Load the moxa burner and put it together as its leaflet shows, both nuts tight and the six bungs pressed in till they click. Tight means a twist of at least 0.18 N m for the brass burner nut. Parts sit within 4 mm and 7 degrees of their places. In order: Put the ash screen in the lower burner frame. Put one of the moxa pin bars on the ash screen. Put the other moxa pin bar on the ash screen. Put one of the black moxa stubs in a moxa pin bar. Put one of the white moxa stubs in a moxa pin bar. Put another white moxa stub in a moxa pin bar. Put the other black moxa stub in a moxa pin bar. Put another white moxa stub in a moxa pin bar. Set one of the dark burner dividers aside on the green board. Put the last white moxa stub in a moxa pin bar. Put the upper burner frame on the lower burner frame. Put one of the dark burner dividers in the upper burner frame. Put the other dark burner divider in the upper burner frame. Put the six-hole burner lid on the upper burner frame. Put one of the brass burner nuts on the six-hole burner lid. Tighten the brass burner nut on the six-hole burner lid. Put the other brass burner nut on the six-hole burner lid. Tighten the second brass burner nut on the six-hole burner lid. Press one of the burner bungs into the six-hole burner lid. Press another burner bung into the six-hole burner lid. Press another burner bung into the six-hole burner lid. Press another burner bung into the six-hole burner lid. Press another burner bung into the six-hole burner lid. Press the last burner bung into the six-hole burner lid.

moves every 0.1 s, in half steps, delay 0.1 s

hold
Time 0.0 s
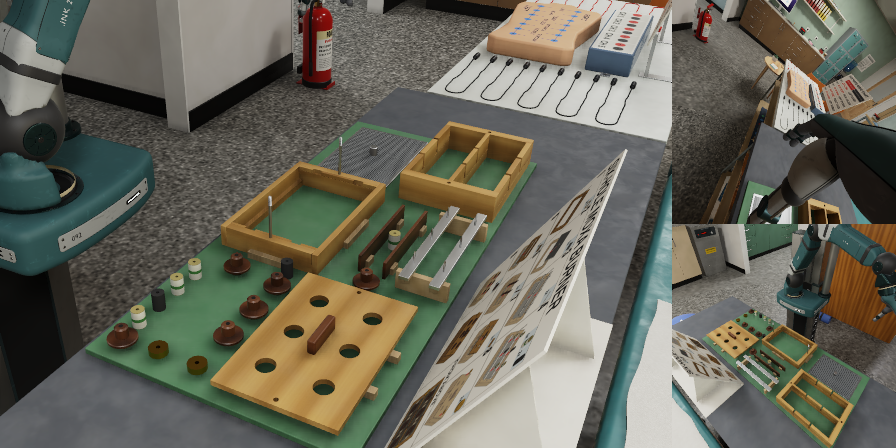C532 R497599611500600500571500570096t515488623i524605624m506606625e417539525

hold
Ri501500500
Ri502500500m501500500
Rm502500500
Rm502500500
hold
Ri501500500
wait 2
R500494500
R500480500e500482500
R500464500e500464500
R499452498e500454500
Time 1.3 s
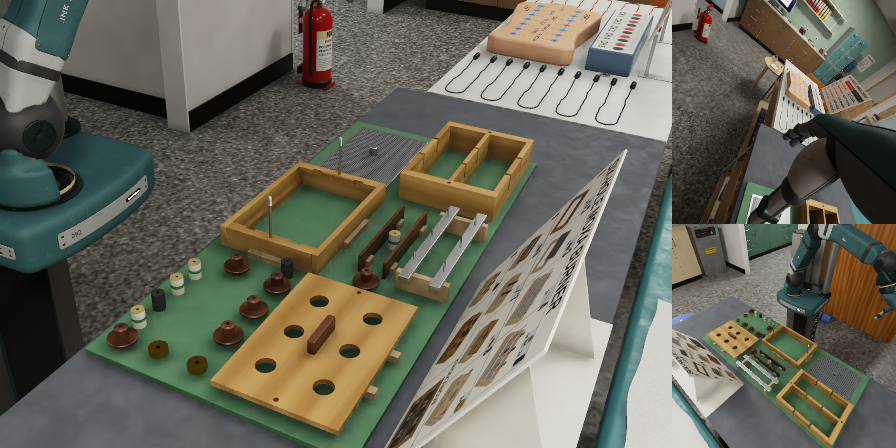C532 R497596611500600500571500570096t515488623i524605624m506606625e417538525

R499452498e500456500
R500456500e500458500
R500470500e501460502
R500486500
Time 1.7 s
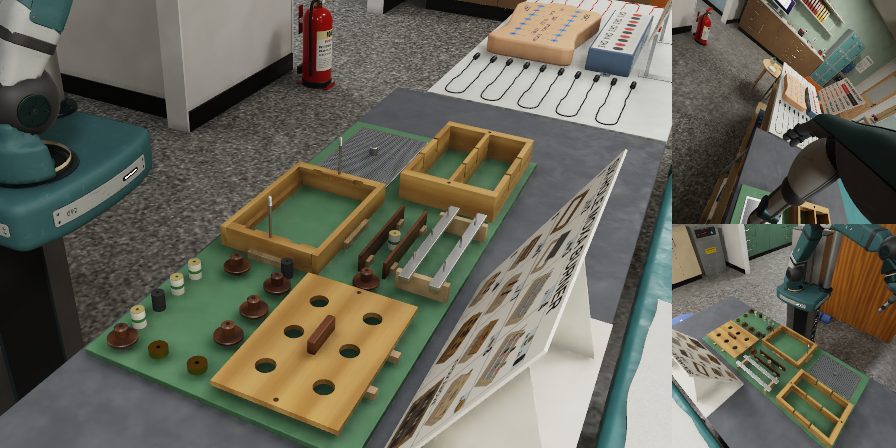C532 R497586611500600500571500570096t515488623i524605624m506606625e417528525

hold
hold
hold
hold
R484506502500498500500t500505501i500493501m500494500
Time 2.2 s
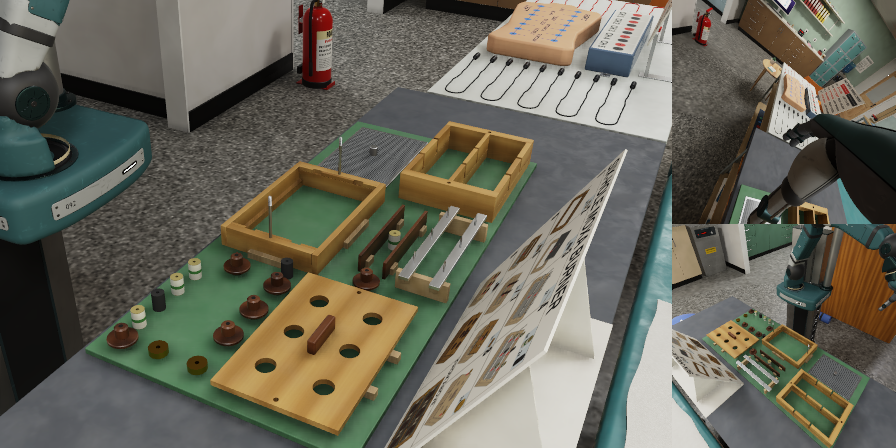C532 R497585611499600500571500570096t515488623i524605624m506606625e417526525

R464516505500494500500t500511501i500485501m500488500
R438530508500490500500t500513501i500486501m500488500
R416540512500486500500t500513500i500489500m500488500
R397550511500484500500t500512500i500489500m500488500
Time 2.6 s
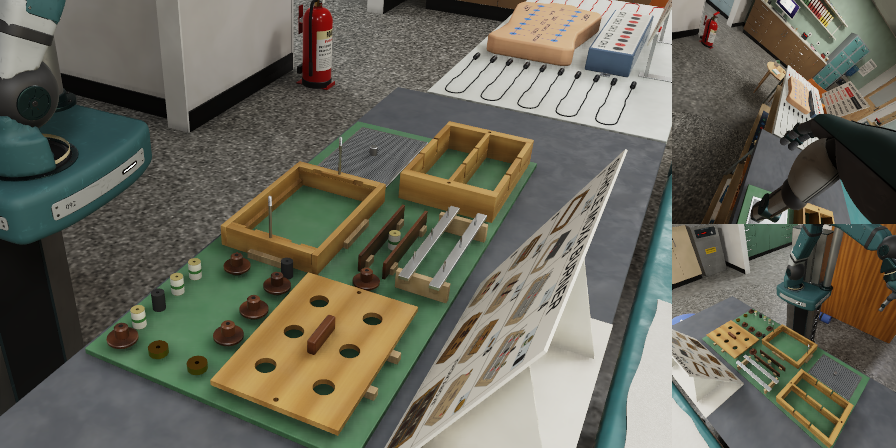C532 R490589612500600500568500573081t515498624i524592626m506596625e414524523

R384554508500482500500t500512500i500489500m500488500
R379558503500480500500t500513500i500489500m500488500
R380560499500480500500t500511500i500488500m500488500
R378562493498480501500t500510500i500495500m500488500
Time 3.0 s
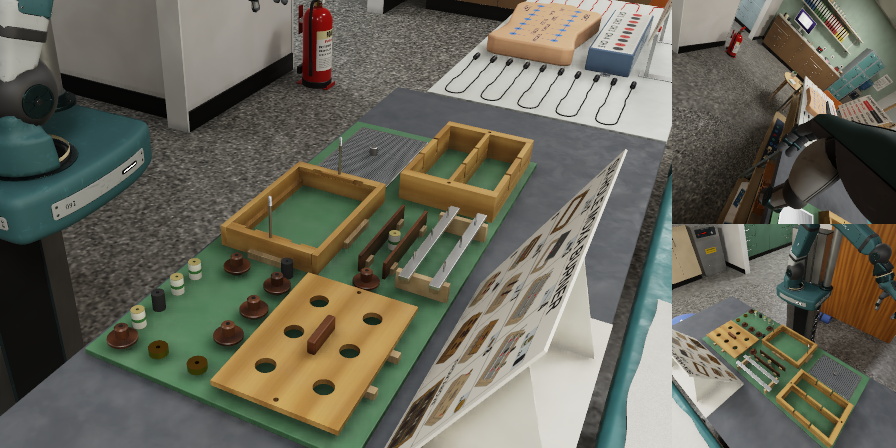C532 R467600613500600501558499582053t515512624i524579626m506582625e405520518

R379560487498480501500t500508500i500494500m500495500
R390556484500482500500t500502500i500496500m500495500
R405550484501484502500t500503500
R430538485499488502500t500505499i500496499m500495499
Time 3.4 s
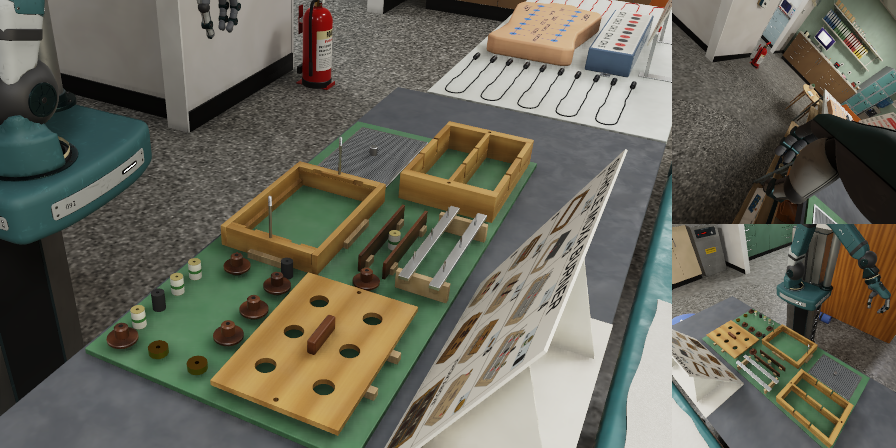C532 R443613610501600501545499589034t515522624i524571626m506572625e398518513

R452524490498492501500t500502500i500500499m500499500
R474512495500496500500i500501500
R490504501500498500500
hold
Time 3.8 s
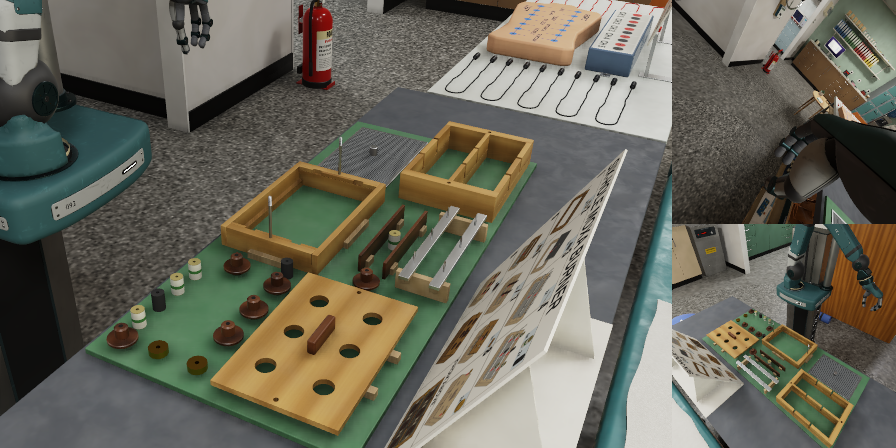C532 R432619607500600500539500592029t515525624i524569625m506568625e396518512

hold
hold
hold
B500500498
B499500494
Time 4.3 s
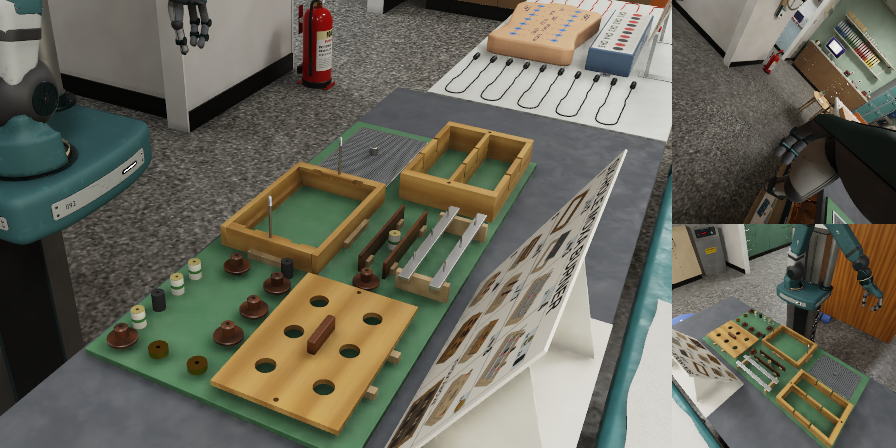C532 R432620608500600500538500592030t515524624i524570625m506569625e396518512

B498500487
B498500480
B497500473
B496500466
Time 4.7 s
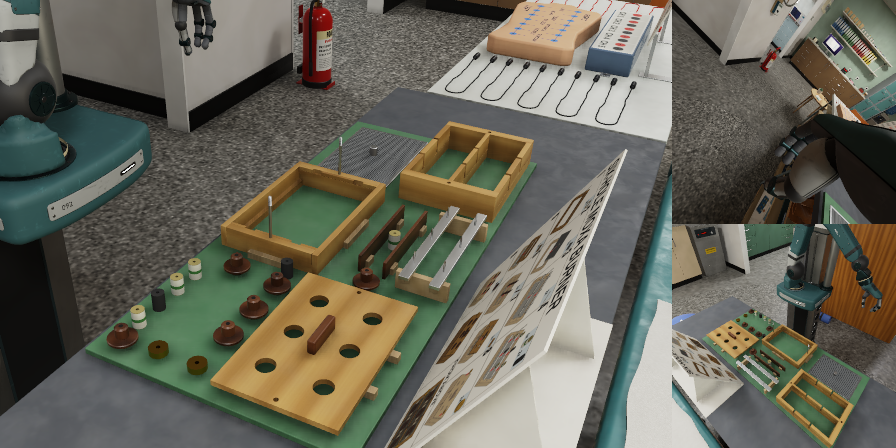C532 R435620606500600500541500591030t515524624i524570625m506569625e396518512

B495500460
B494500454
R501500498 B493500449
B493500443
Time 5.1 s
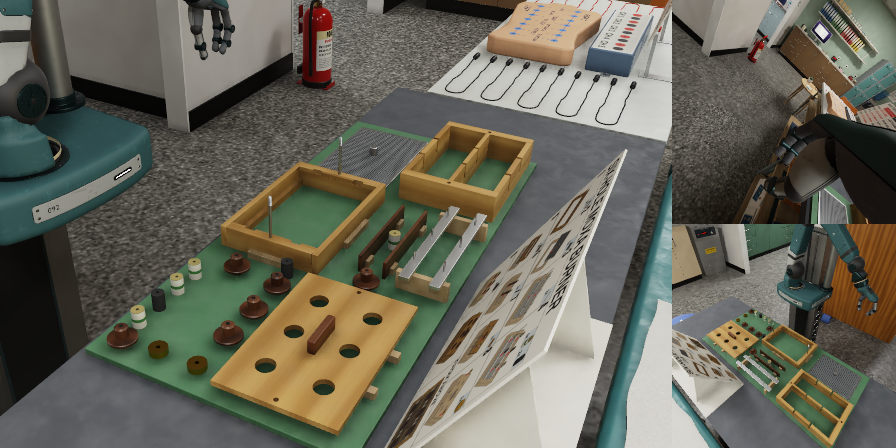C532 R445620599500600500552500586030t515524624i524570625m506569625e395518510

B493500438
B492501433
B491501430
B491501426
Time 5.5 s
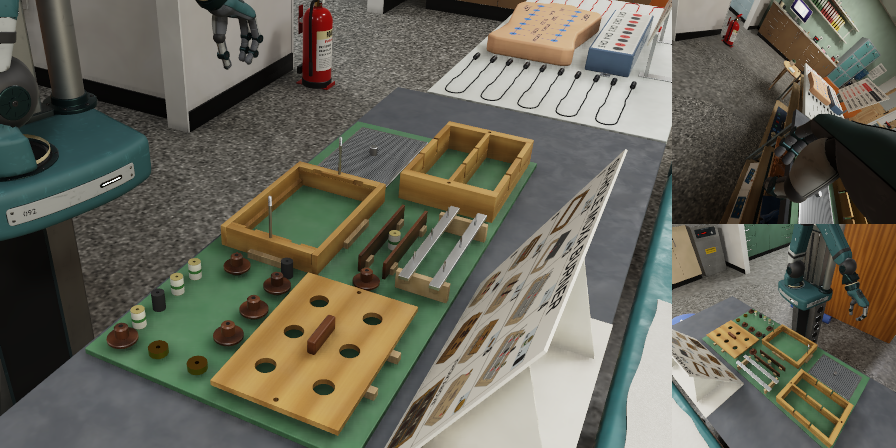C532 R458620587500600500567500575030t515524624i524570625m506569625e393518508

B491501424
R501498498 B490501420
B489501418
B489501416
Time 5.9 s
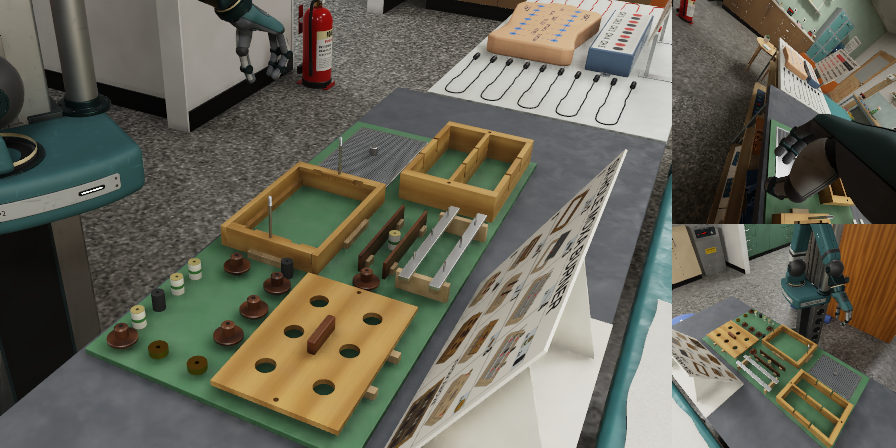C532 R472619568500600500582500557030t515524624i524570625m506569625e390518506

B490501415
B490501415
B490501416
B489501416
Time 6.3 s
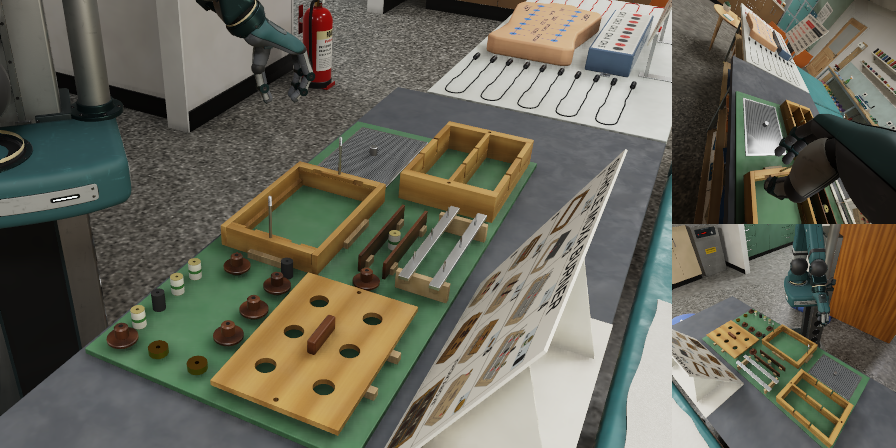C532 R481619544500600500594500535030t515524624i524570625m506569625e386518505

B489501417
B490501419
B491501421
B491501424
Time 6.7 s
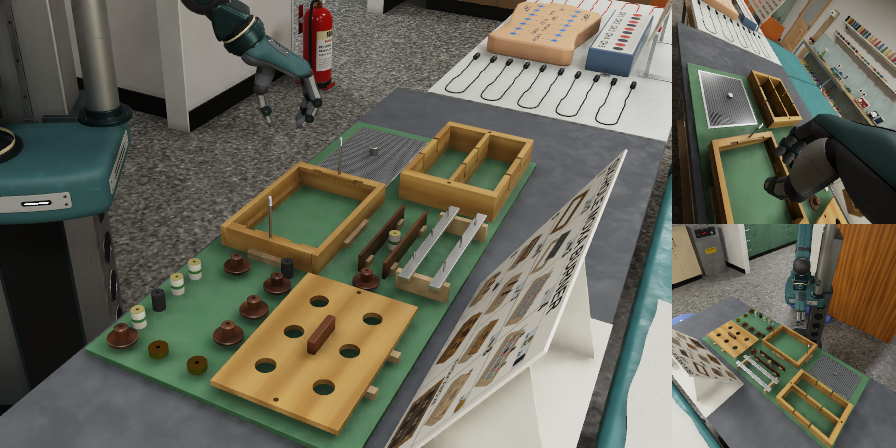C532 R484619519500600500599500510030t515524624i524570625m506569625e382518505

R500500500 B491501427
B491501431
B492501436
B493501441
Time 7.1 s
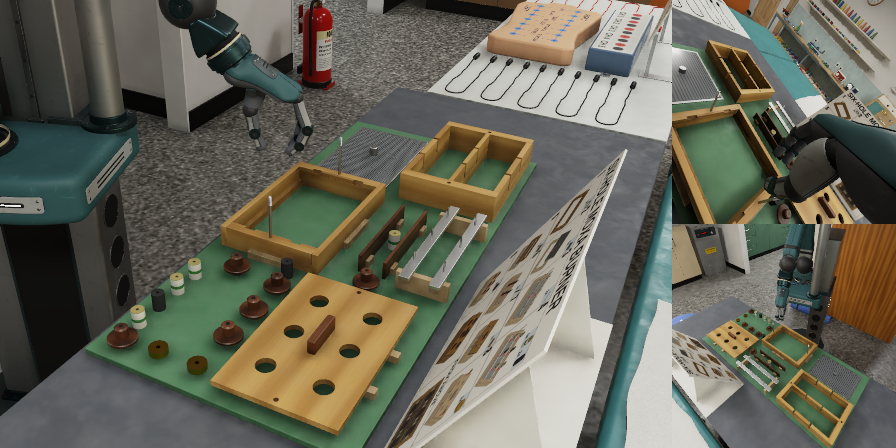C532 R481619497500600500599500488030t515524624i524570625m506569625e379518506

R500500500 B494501446
B494501451
B495501457
B496501464
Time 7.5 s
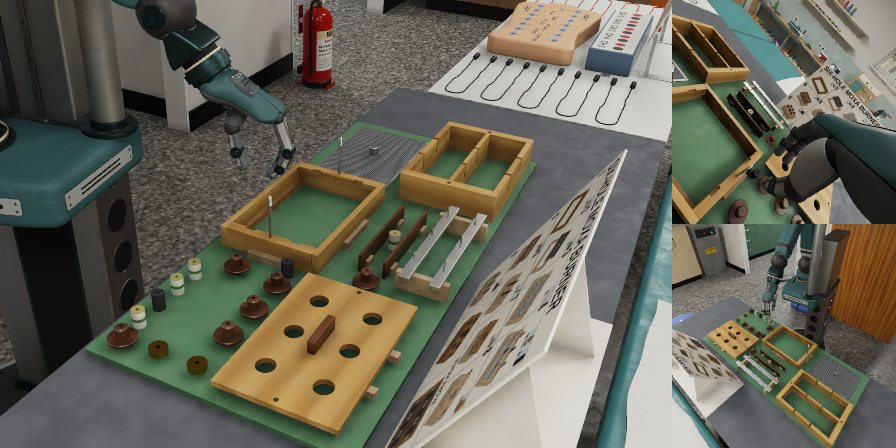C532 R476619481500600500596500472030t515524624i524570625m506569625e377518507

B496501469
R500500500 B497501475
R501500502 B498500483
B499500490
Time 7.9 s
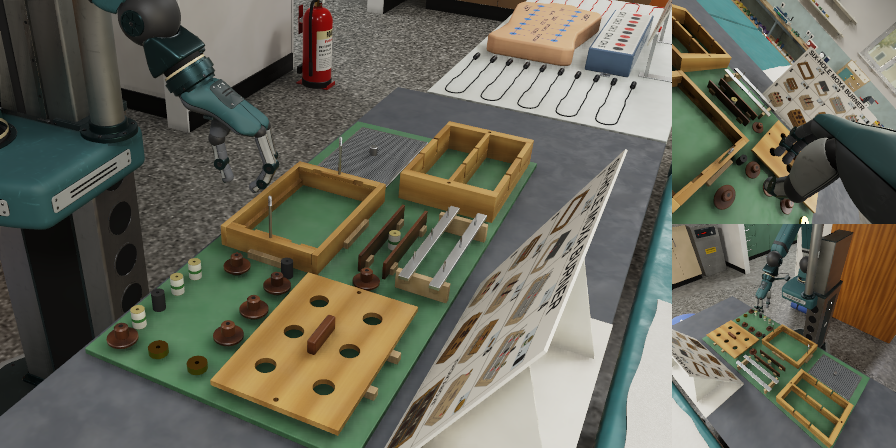C532 R472619472500600500593500463030t515524624i524570625m506569625e376518507

hold
hold
R499500498
R497500488500504500500
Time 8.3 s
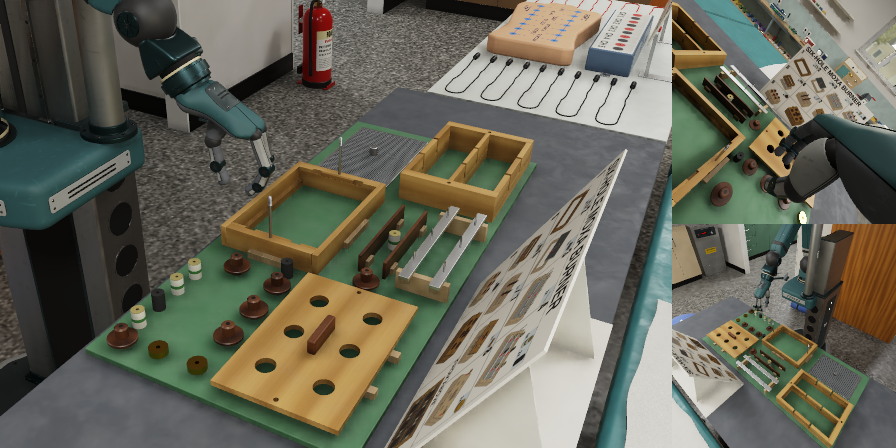C532 R471619471500600500592500461030t515524624i524570625m506569625e376518508

R495500481500506500500
R496500485
R498500492500502500500
hold
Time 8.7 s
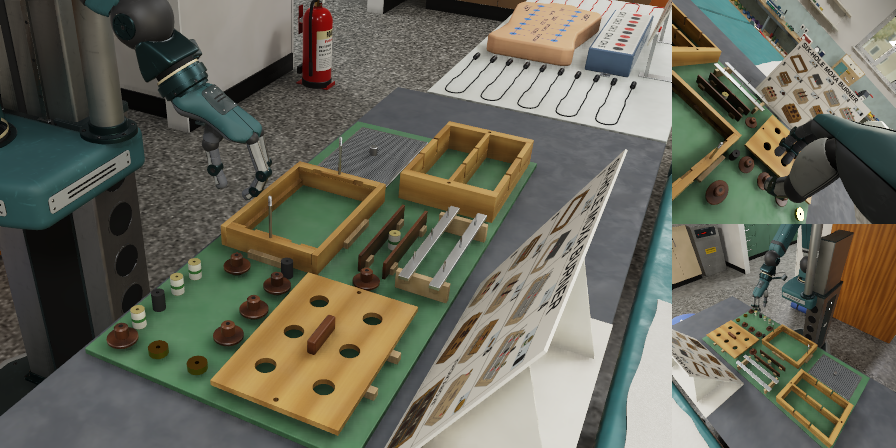C532 R470620468500600500591500459030t515524624i524570625m506569625e376518507

hold
hold
B496500500
B488500499
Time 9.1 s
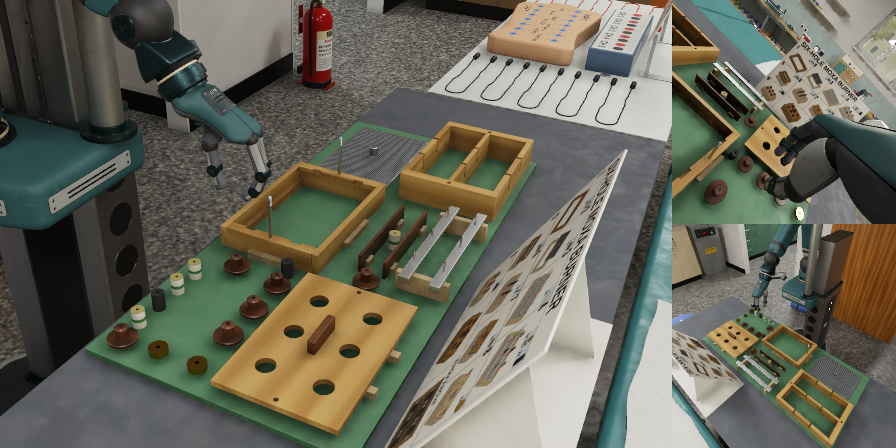C532 R470620468500600500591500458030t515524624i524570625m506569625e376518507

B479500500
B471500501
B464500501
B456500501
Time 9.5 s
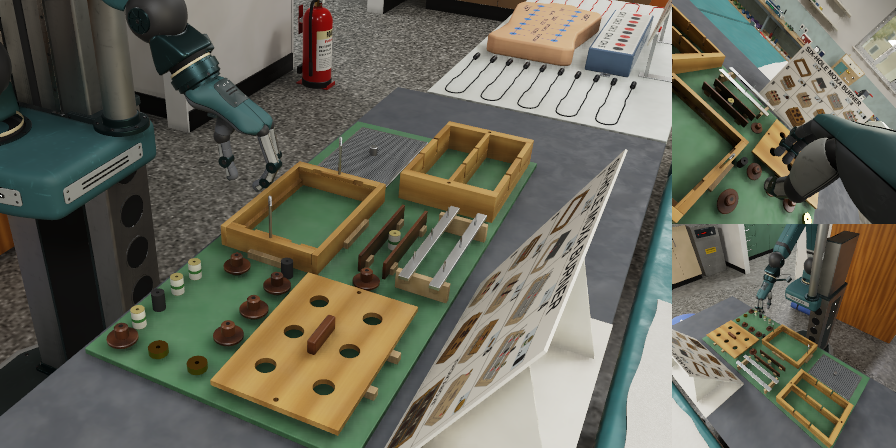C532 R474620476500600500591500458030t515524624i524570625m506569625e379518514

B450500500
B444500499
B439500498
B436500498
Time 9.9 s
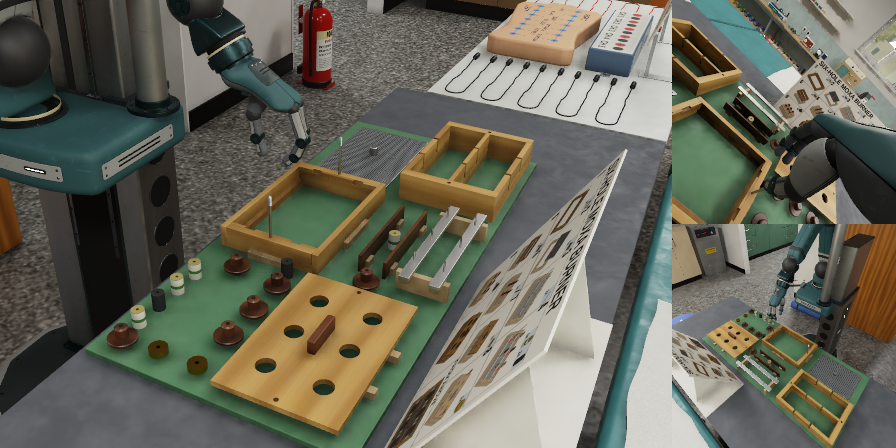C532 R484620496500600500590500457030t515524624i524570625m506569625e388518533

B432500497
B430500497
B429500497
B429500497
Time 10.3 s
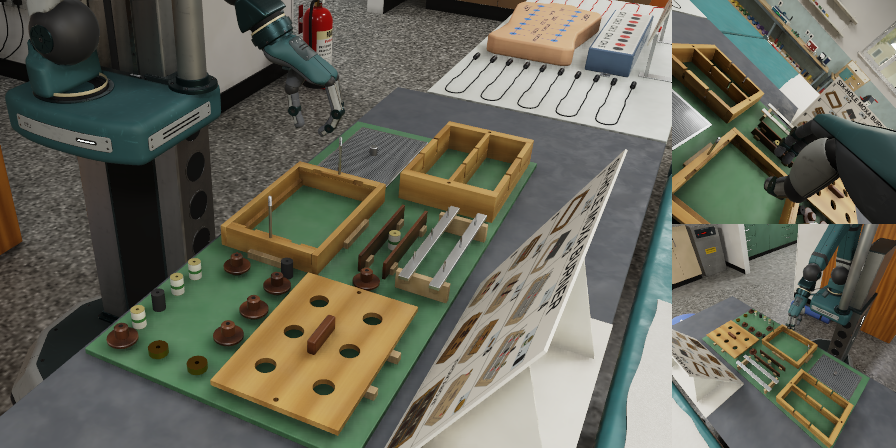C532 R496620522500600500590500457030t515524624i524570625m506569625e401518560

B430500496
B432500496
B435500497
B439500497
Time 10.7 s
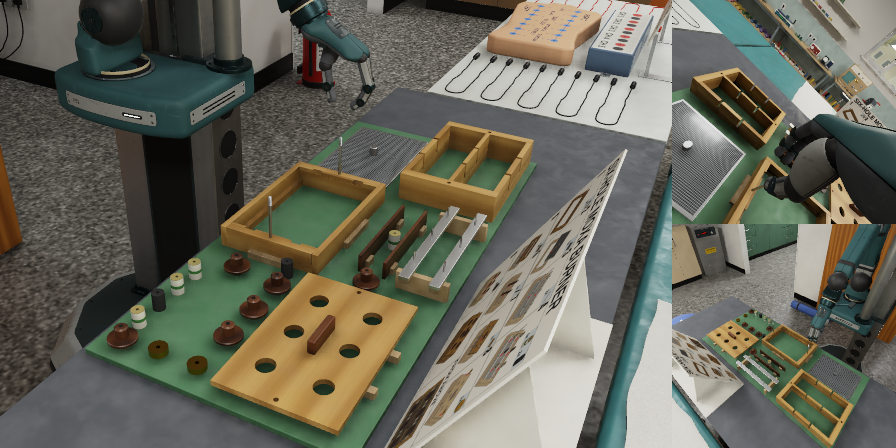C532 R509620548500600500590500456030t515524624i524570625m506569625e414518586

B445500498
B451500498
B457500498
B465500498
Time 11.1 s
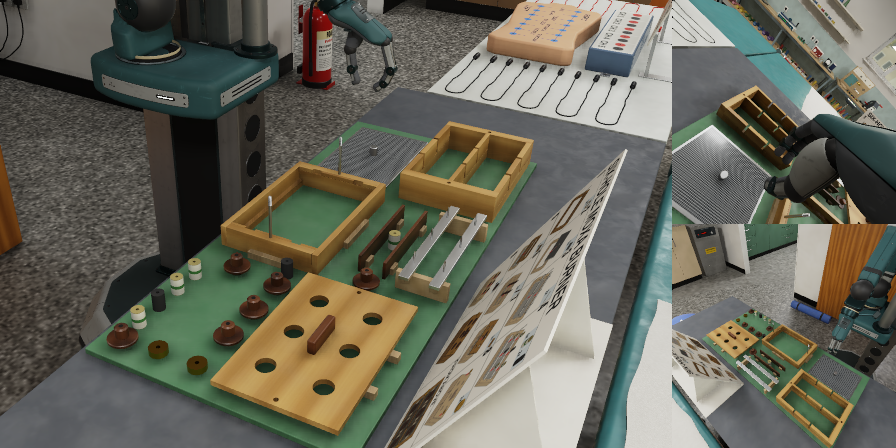C532 R519620568500600500589500455030t515524624i524570625m506569625e424518608

B472500499
B480500499
B489500499
hold
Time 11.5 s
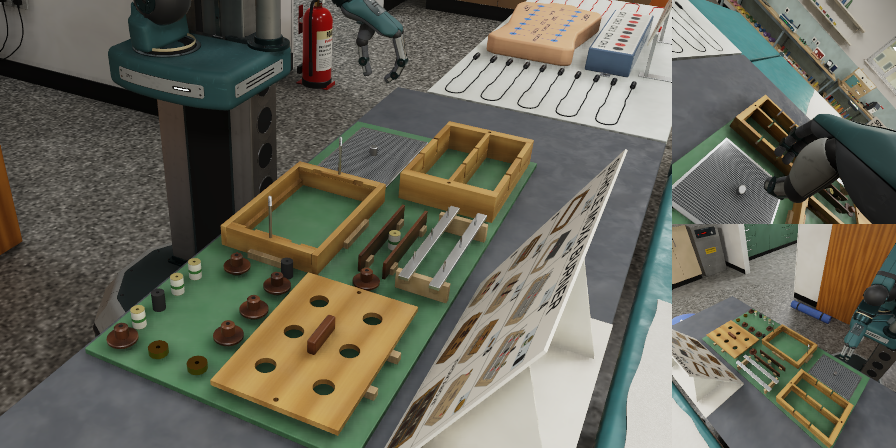C532 R523620578500600500589500455030t515524624i524570625m506569625e430518620

hold
hold
hold
hold
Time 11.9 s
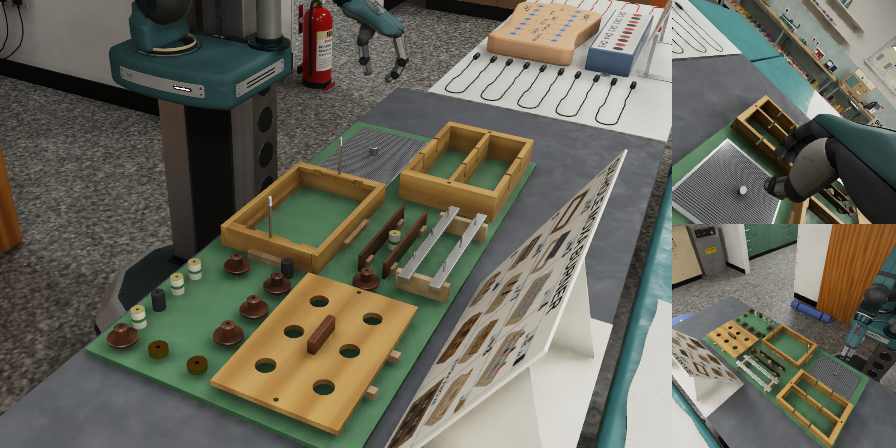C532 R523620578500600500589500455030t515524624i524570625m506569625e430518620

hold
R497516495500502500500
R493536487
R493562487500502500500
R496584491500502500500
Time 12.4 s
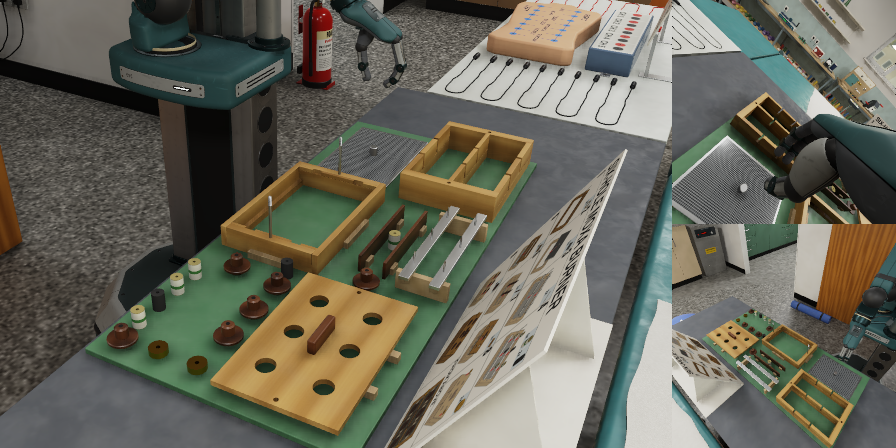C532 R523623577500600500589500454030t515524624i524570625m506569625e432518619

R498592494
R497590497
R497570497
R498548499
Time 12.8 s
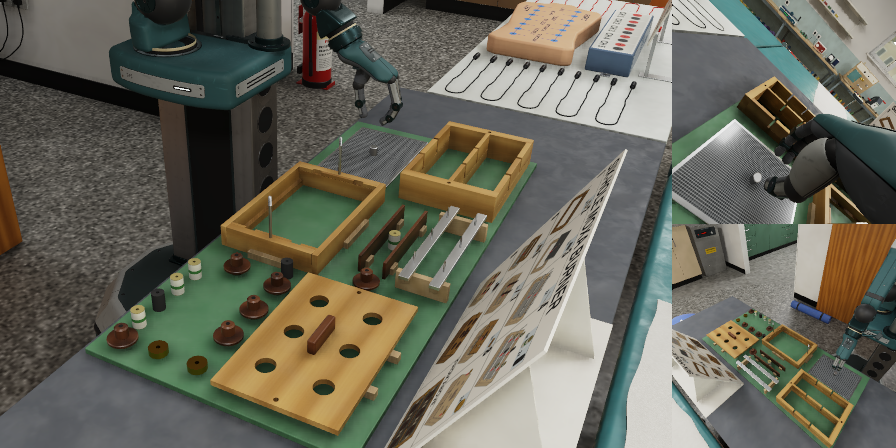C532 R522642575500600500588500453030t515524624i524570625m506569625e444522613

R498526501
hold
hold
hold
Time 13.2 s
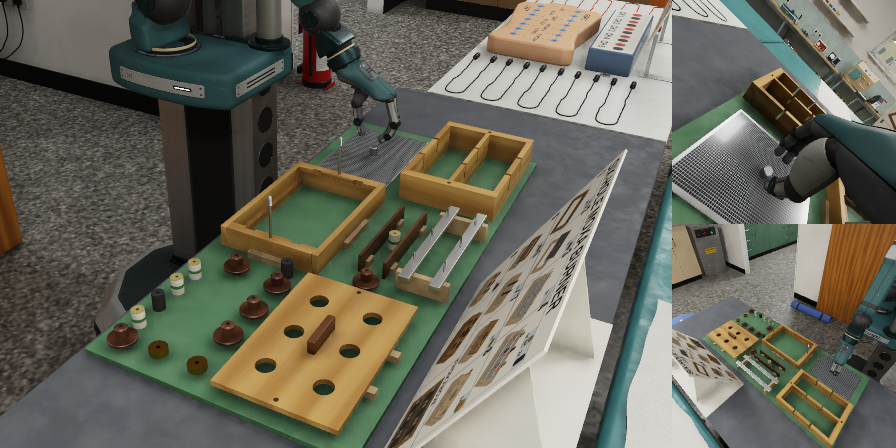C532 R522649575500600500588500453030t515524624i524570625m506569625e449525610

hold
R502522499
R501542498
R501542498
R500528500
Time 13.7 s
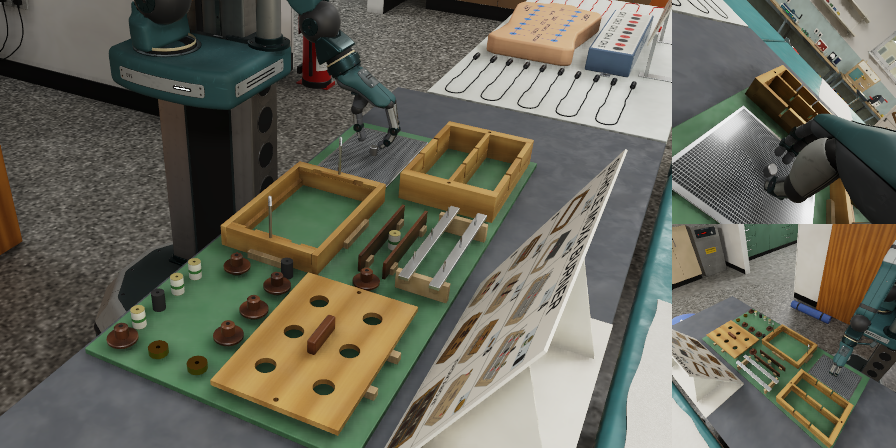C532 R522653575500600500588500453030t515524624i524570625m506569625e452527608

R500514500
hold
R500500500
Rt500505500i500495500m500495500
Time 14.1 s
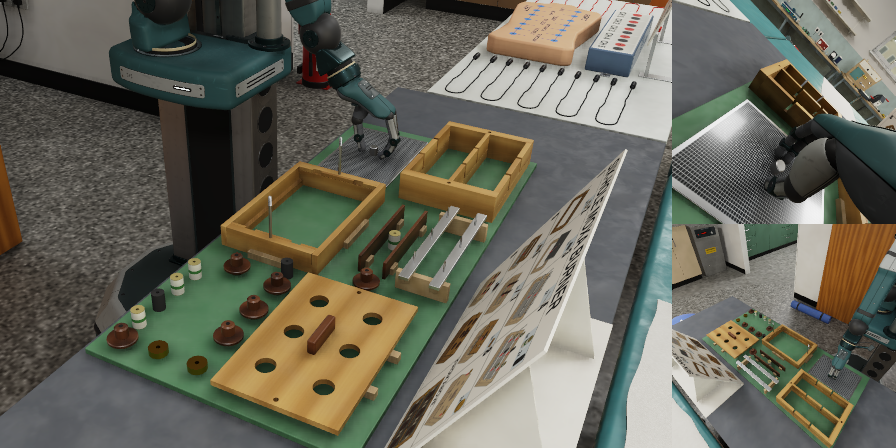C532 R522657575500600500588500453030t515524624i524570625m506569625e455529607

hold
Rt500505500i500494500m500495500
Rt500505500i500494500m500495500
Rt500505500i500494500m500495500
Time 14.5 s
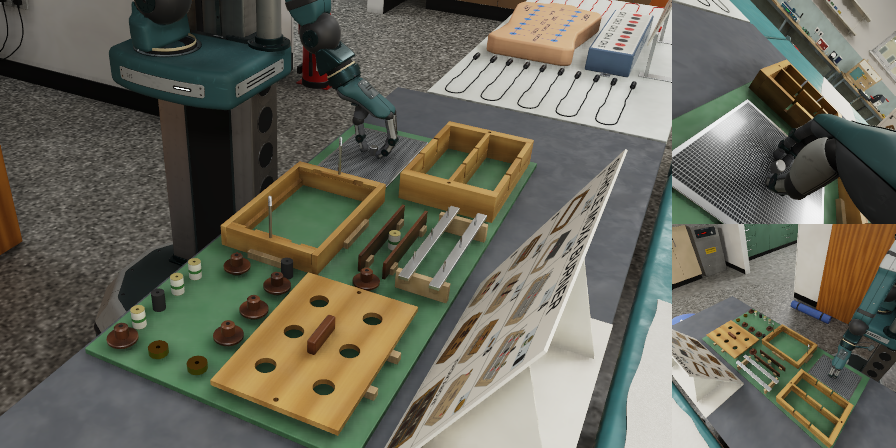C532 R522657575500600500588500453020t515529625i524564626m506564625e455529607

Rt500505500i500494500m500495500
Rt500505500i500494500m500495500
Rt500505500i500499500m500494500
Rt500503499i499497499m500498499
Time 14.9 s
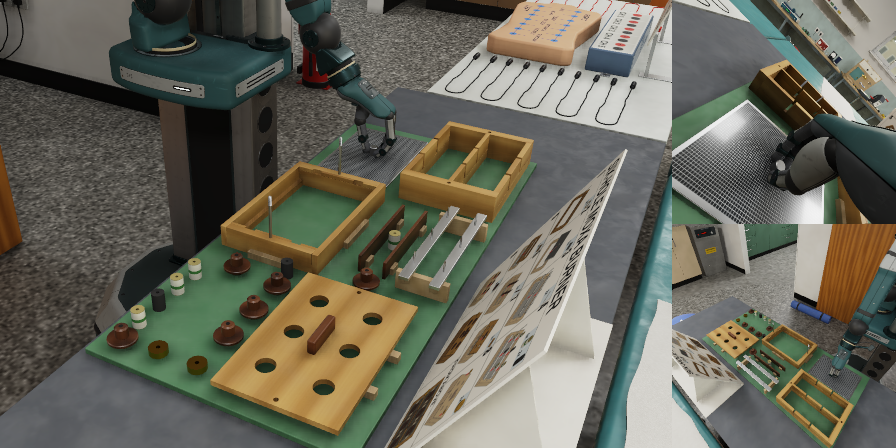C532 R522657575500600500588500453010t515533625i524558626m506558626e455529607

Rt501509497i499495498m500496498
Rt501514495i498492497m500494496
hold
R500496500t501514496i498492498m500493497
R500474500i498492497
R500448500t501514495
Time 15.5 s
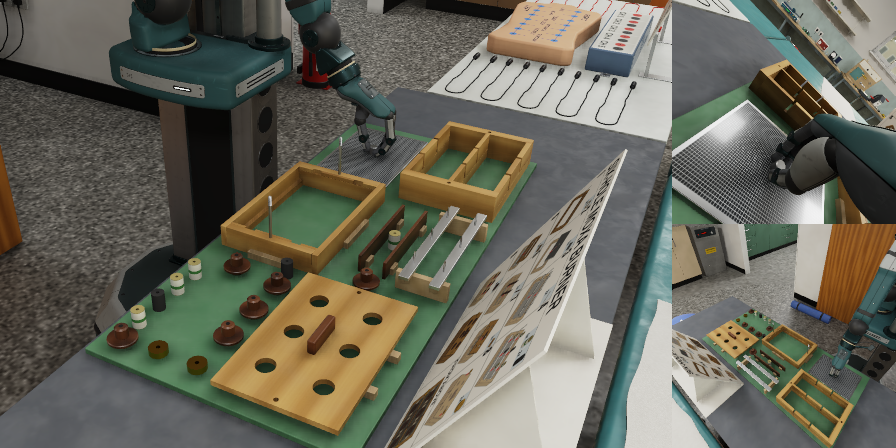C532 R522656575500600500588500453008t516535624i524558626m506558625e455529607

R500426500i498491497
R500412500t501515494m499492496
R501408498t501516495
R503414497
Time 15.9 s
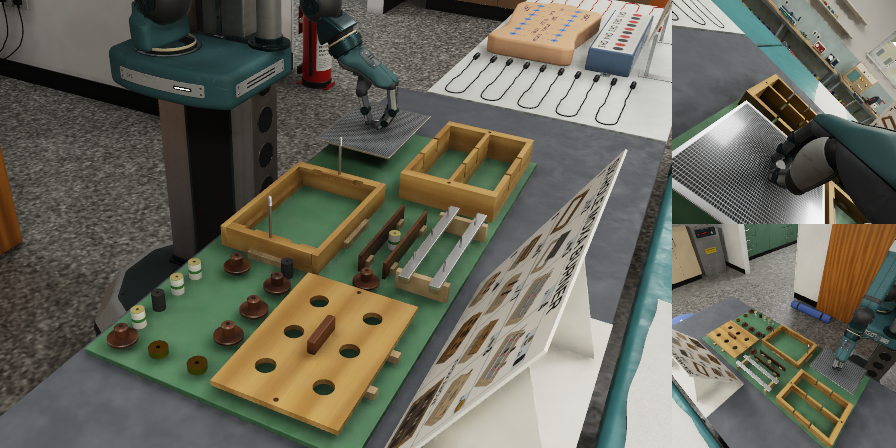C532 R523640575500600500588500453007t515535624i524557626m506558625e445523612

R505434495
R507454494
R505474497
hold
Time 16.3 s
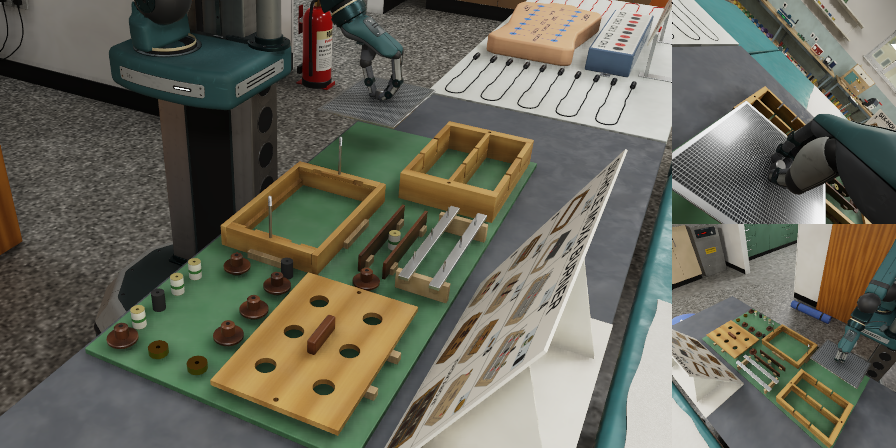C532 R524627574500600500588500453007t515535624i524557626m506557625e436519617

hold
hold
B503500501
B511500501
B523500500
